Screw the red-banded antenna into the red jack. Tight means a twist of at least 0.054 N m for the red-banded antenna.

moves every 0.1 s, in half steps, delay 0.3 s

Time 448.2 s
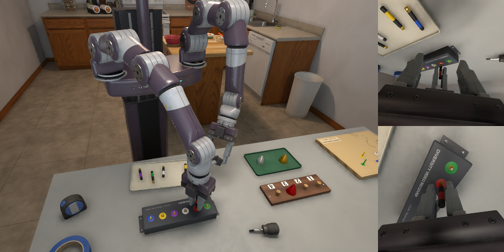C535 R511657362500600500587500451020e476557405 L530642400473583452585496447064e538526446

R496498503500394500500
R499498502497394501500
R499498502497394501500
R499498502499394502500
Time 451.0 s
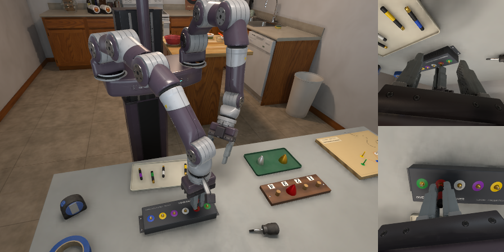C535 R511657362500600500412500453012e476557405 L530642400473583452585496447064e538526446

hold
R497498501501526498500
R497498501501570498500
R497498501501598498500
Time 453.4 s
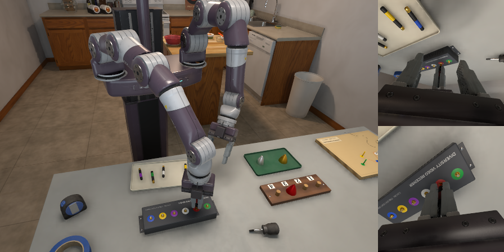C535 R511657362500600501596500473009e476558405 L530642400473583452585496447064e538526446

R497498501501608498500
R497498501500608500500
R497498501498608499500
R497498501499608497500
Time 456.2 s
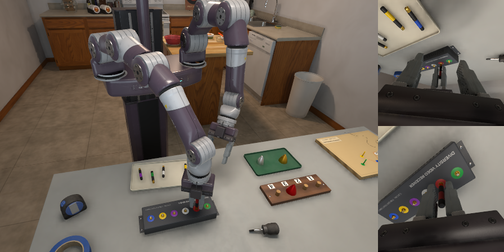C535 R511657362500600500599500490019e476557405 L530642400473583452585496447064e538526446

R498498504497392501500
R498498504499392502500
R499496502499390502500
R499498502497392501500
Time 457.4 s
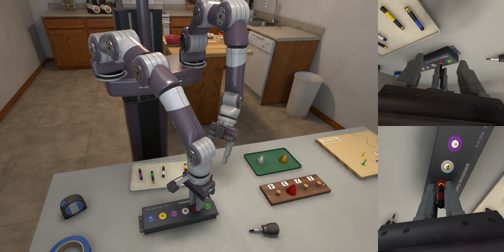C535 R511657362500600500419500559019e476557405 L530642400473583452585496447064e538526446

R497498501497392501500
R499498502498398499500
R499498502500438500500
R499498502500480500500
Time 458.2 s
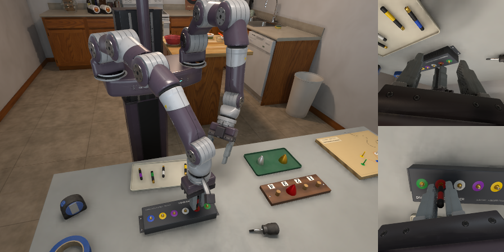C535 R511657362500600500412500453019e476557405 L530642400473583452585496447064e538526446

hold
hold
R497498501500508500500
R497498501501548498500
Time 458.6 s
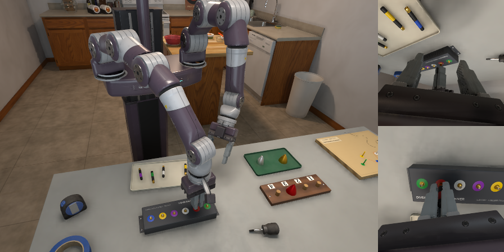C535 R511657362500600500412500453009e476558405 L530642400473583452585496447064e538526446

R497498501501588498500
R497498501501604498500
R497498501501608498500
R497498501501610498500
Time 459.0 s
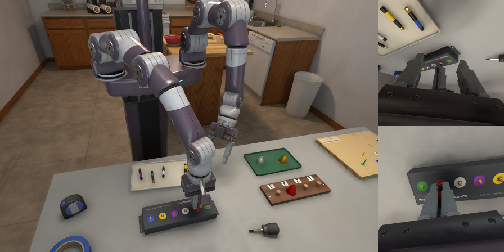C535 R511657362500600500403500477009e476558405 L530642400473583452585496447064e538526446

R497498501501608498500
R497498501501608498500
R497498501502608496500
R497498501500608496500
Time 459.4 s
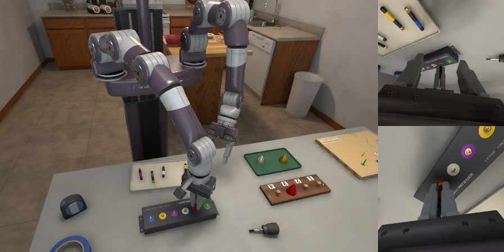C535 R511657362499600500417499556009e476558405 L530642400473583452585496447064e538526446

R497498501499610497500
R497498501501608498500
R497498501500608496500
R497498501500608496500
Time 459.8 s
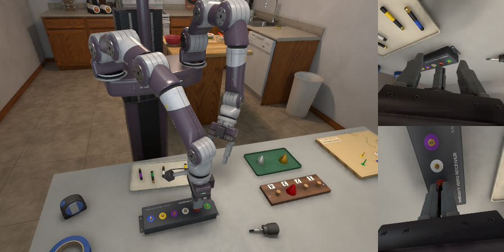C535 R511657362499600500486500599009e476558405 L530642400473583452585496447064e538526446

R497498501499608497500
R497498501499608497500
R497498501499608497500
R497498501499608497500
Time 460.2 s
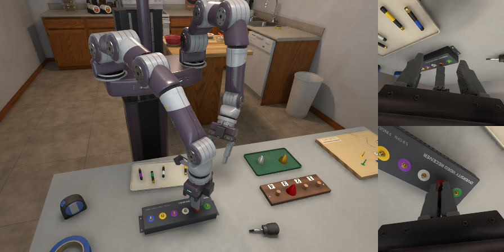C535 R511657362499600501564500577009e476558405 L530642400473583452585496447064e538526446

R497498501499608497500
R497498501499610497500
R497498501499610497500
R497498501499608497500
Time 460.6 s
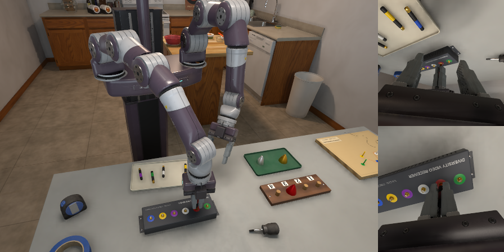C535 R511657362500600501600500504009e476558405 L530642400473583452585496447064e538526446

R497498501498608499500
R497498501500608500500
R497498501501608498500
R497498501499608497500
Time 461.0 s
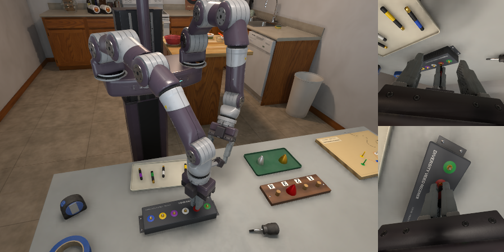C535 R511657362500600500562501421009e476558405 L530642400473583452585496447064e538526446

R497498501498608499500
R497498501500608500500
R497498501501600498500
R497498501499562497500
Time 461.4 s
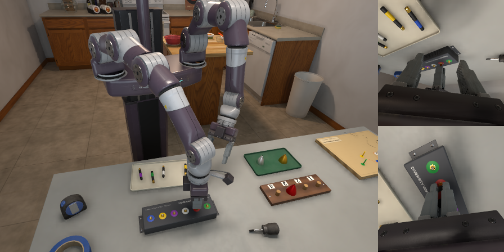C535 R511657362500600500493500400009e476558405 L530642400473583452585496447064e538526446

R497498501498522499500
hold
hold
R497496501498498499510
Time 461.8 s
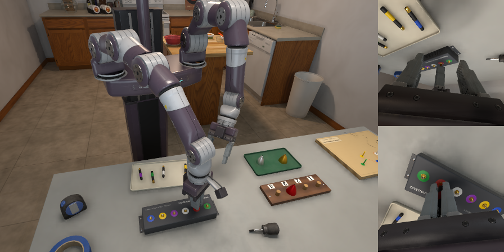C535 R511657362500600500439500421009e476558405 L530642400473583452585496447064e538526446

hold
R499498502500492500500
R499498502500454500500
R499498502498412499500
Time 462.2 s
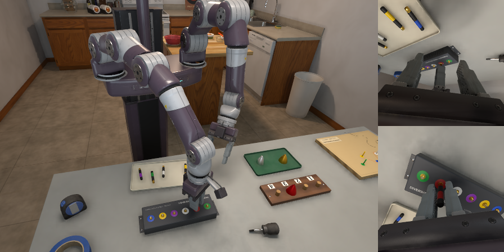C535 R511657362500600500439500421019e476557405 L530642400473583452585496447064e538526446

R499498502497394501500
R499498502499392502500
R499498502499392502500
R499498502499392502500
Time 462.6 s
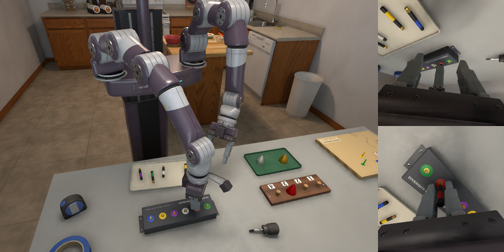C535 R511657362500600500480500402019e476557405 L530642400473583452585496447064e538526446

R499498502500392500500
R499498502500392500500
R496498503497392501500
R496498503497392501500
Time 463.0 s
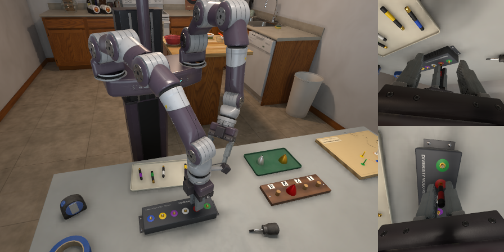C535 R511657362500600500567500426019e476558405 L530642400473583452585496447064e538526446

R499496502499392502500
R499498502499392502500
R499498502499392502500
R497498501499392502500
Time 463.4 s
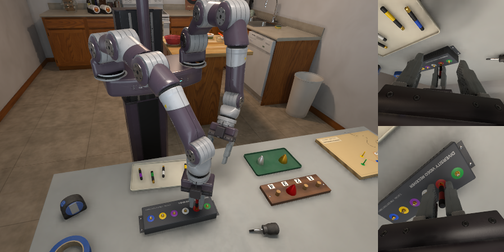C535 R511657362500600500599500489019e476557405 L530642400473583452585496447064e538526446

R499498502499390502500
R499498502499392502500
R499498502499392502500
R496498503500392500500
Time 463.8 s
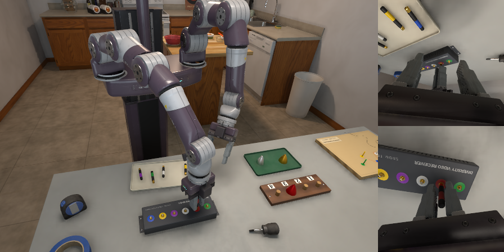C535 R511657362500600500567500574019e476558405 L530642400473583452585496447064e538526446

R496498503498392499500
R499498502497392501500
R499498502497392501500
R499498502499392502500
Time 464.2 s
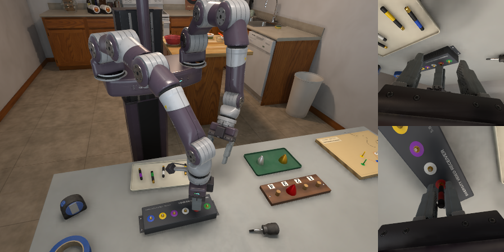C535 R511657362500600500500500600019e476558405 L530642400473583452585496447064e538526446

R497498501499392502500
R499498502497392501500
R498498504497392501500
R498496504499392502500
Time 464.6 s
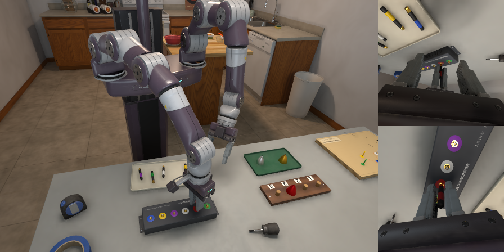C535 R511657362500600500426500567019e476558405 L530642400473583452585496447064e538526446

R497496501500392500500
R497498501498398499500
R499500502498438499500
R499498502500480500500
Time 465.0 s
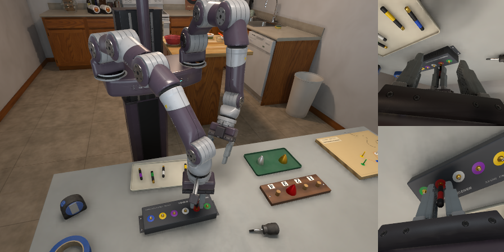C535 R511657362500600500400500490019e476557405 L530642400473583452585496447064e538526446

hold
hold
R499498502500500500481
hold
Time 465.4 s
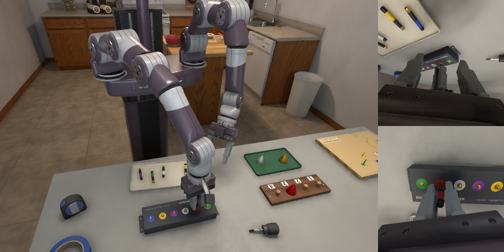C535 R511657362500600500411500454019e476557405 L530642400473583452585496447064e538526446

hold
hold
R497498501500508500500
R497498501501546498500
R497498501501588498500
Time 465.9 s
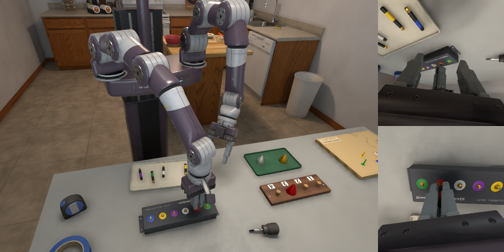C535 R511657362500600500411500454009e476558405 L530642400473583452585496447064e538526446

R497498501501606498500
R497498501501608498500
R497498501501608498500
R497498501501608498500
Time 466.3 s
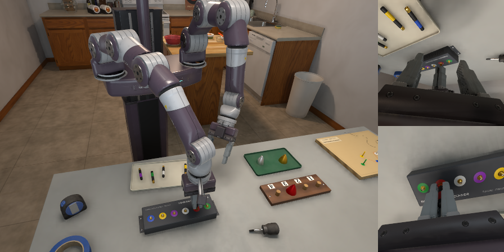C535 R511657362500600500401500487009e476558405 L530642400473583452585496447064e538526446

R497498501501608498500
R497498501501608498500
R497498501499608497500
R497498501500608496500
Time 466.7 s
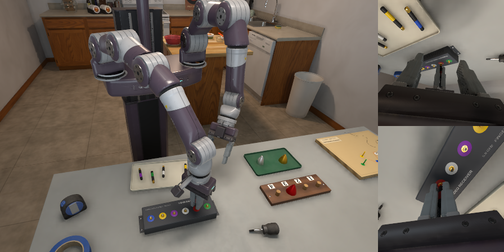C535 R511657362499600500424499565009e476558405 L530642400473583452585496447064e538526446

R497498501500608496500
R497498501499608497500
R497498501499608497500
R497498501500610496500
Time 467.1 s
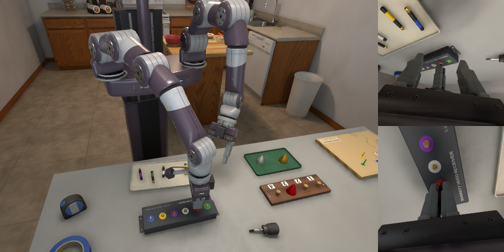C535 R511657362499600500497500600009e476558405 L530642400473583452585496447064e538526446

R497498501499610497500
R497498501499608497500
R497498501499608497500
R497498501499608497500
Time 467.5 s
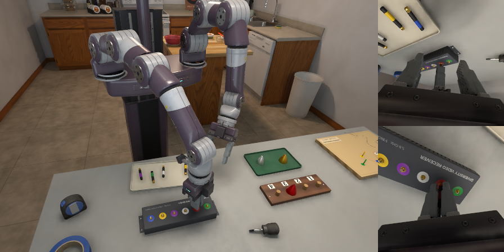C535 R511657362499600501572500569009e476558405 L530642400473583452585496447064e538526446

R497498501499608497500
R497498501499608497500
R497498501499608497500
R497498501501608498500
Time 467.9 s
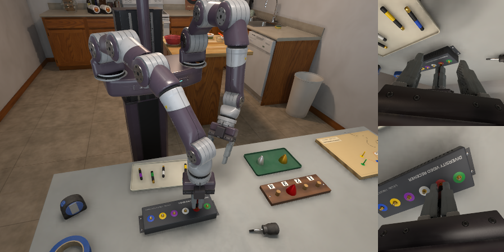C535 R511657362500600501600500493009e476558405 L530642400473583452585496447064e538526446

R497498501501608498500
R497498501498608499500
R497498501498608499500
R497498501501608498500
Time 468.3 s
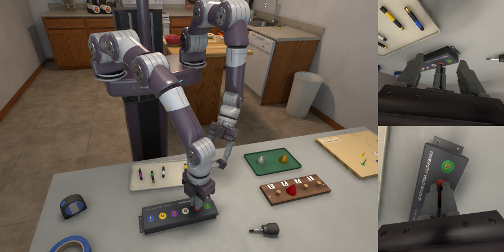C535 R511657362500600501562501421009e476558405 L530642400473583452585496447064e538526446

R497498501501610498500
R497498501498602499500
R497498501498562499500
hold
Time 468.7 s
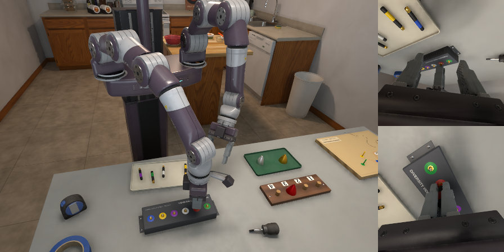C535 R511658362500600501483501401009e476558405 L530642400473583452585496447064e538526446

hold
hold
R497498501498500499510
hold
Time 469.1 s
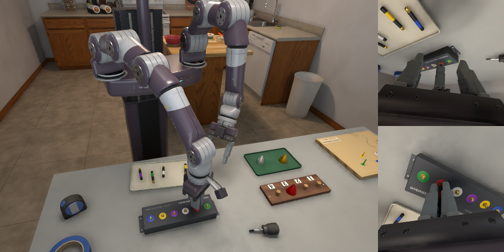C535 R511658362500600500439500421009e476558405 L530642400473583452585496447064e538526446

hold
hold
R499498502500474500500
R499498502500430500500
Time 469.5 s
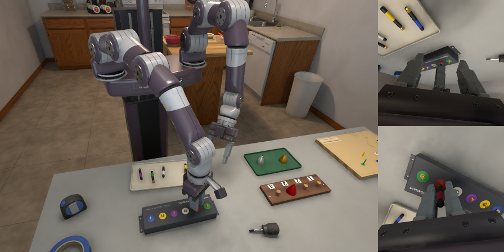C535 R511658362500600500438500421019e476558405 L530642400473583452585496447064e538526446

R499498502500402500500
R499498502497392501500
R499498502497392501500
R499496502499392502500
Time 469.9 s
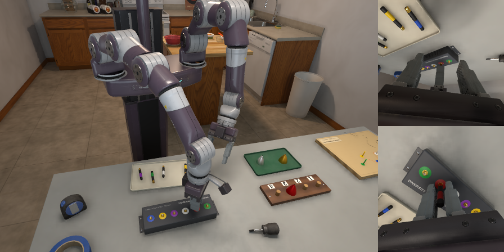C535 R511658362500600500469500405019e476558405 L530642400473583452585496447064e538526446

R499496502499392502500
R498498504500392500500
R496498503500392500500
R497498501499392502500
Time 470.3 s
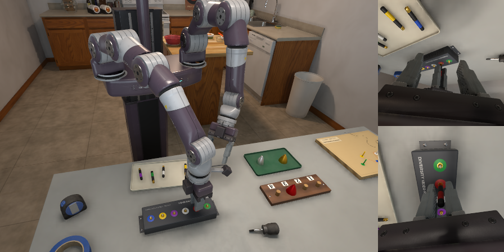C535 R511657362500600500550500413019e476558405 L530642400473583452585496447064e538526446

R499498502497392501500
R499498502497392501500
R499498502499392502500
R499498502499392502500
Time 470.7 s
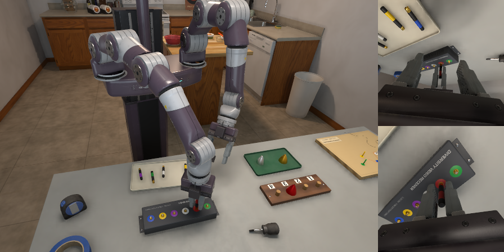C535 R511657362500600500598500479019e476558405 L530642400473583452585496447064e538526446

R497498501499392502500
R496498503499392502500
R498498504499390502500
R499498502499390502500
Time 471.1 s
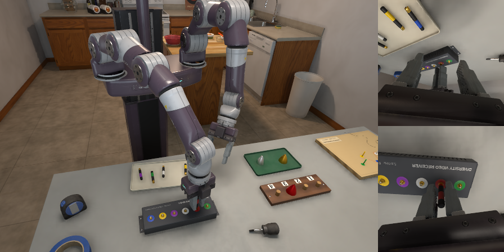C535 R511658362500600500581500558019e476558405 L530642400473583452585496447064e538526446

R499498502497392501500
R499498502498392499500
R499498502499392502500
R497498501499392502500
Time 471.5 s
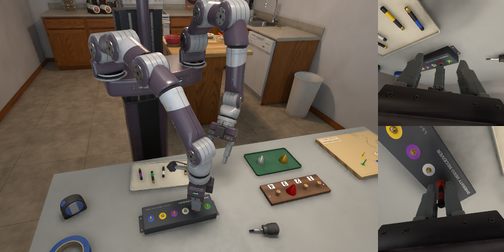C535 R511658362500600500511500599019e476558405 L530642400473583452585496447064e538526446

R496498503499392502500
R499498502497392501500
R499498502498392499500
R499498502499392502500
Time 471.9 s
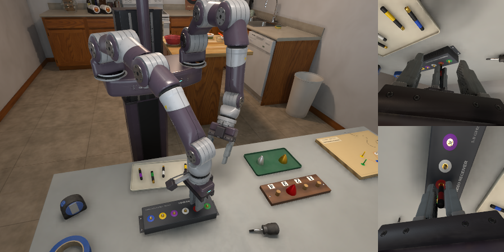C535 R511658362500600500433500575019e476558405 L530642400473583452585496447064e538526446

R497498501499392502500
R498498504498392499500
R498498504498418499500
R497496501500462500500
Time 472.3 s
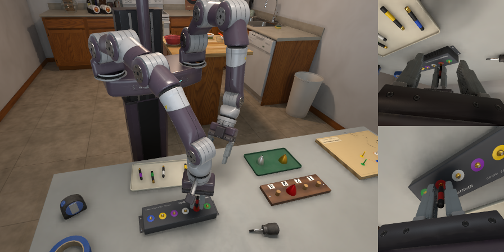C535 R511658362500600500400500501019e476558405 L530642400473583452585496447064e538526446

R498496499500490500500
R499498502
hold
R499498502500502500481
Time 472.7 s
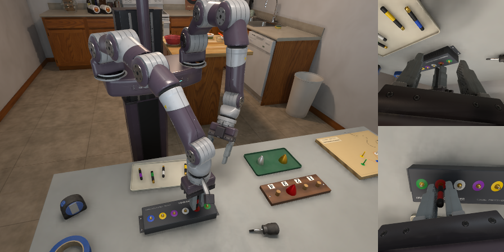C535 R511657362500600500411500454019e476558405 L530642400473583452585496447064e538526446

hold
hold
hold
R496498503500522500500
R496498503501564498500
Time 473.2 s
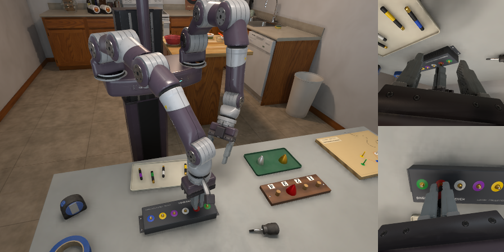C535 R511657362500600500411500454009e476558405 L530642400473583452585496447064e538526446

R496498503501592498500
R496498503501600498500
R497498501501600498500
R499498502501600498500
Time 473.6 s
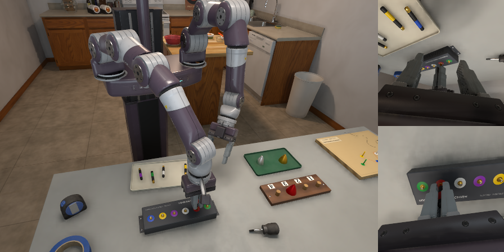C535 R511657362500600500403500476009e476558405 L530642400473583452585496447064e538526446

R499498502501600498500
R499498502502600496500
R499498502500600496500
R499498502499600497500
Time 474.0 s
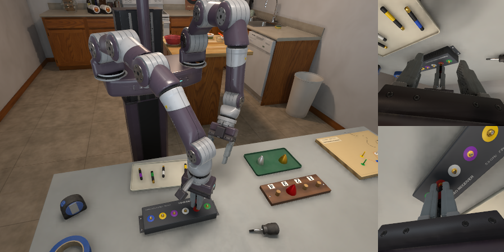C535 R511658362499600500414499550009e476558405 L530642400473583452585496447064e538526446

R499498502501602498500
R499498502502602496500
R499498502500600496500
R499498502499600497500
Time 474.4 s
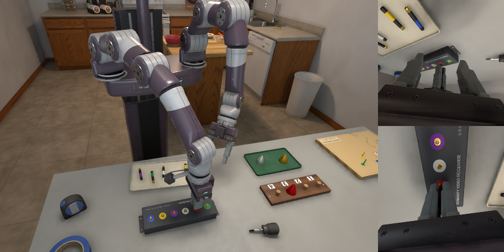C535 R511658362499600500473500596009e476558405 L530642400473583452585496447064e538526446

R497498501499600497500
R497498501499600497500
R497498501499600497500
R497498501499600497500
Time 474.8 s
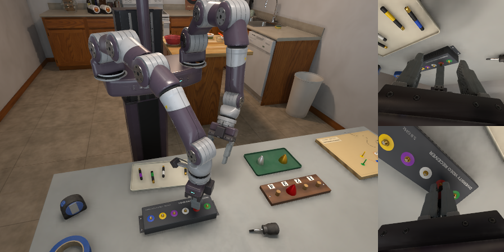C535 R511658362499600500549500587009e476558405 L530642400473583452585496447064e538526446

R497498501499602497500
R497498501499602497500
R497498501499600497500
R497498501499600497500
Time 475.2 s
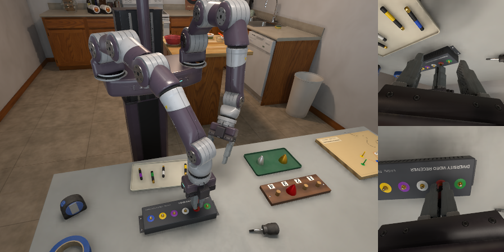C535 R511658362499600501596500528009e476558405 L530642400473583452585496447064e538526446

R497498501498600499500
R497498501498600499500
R497498501499600497500
R497498501501600498500
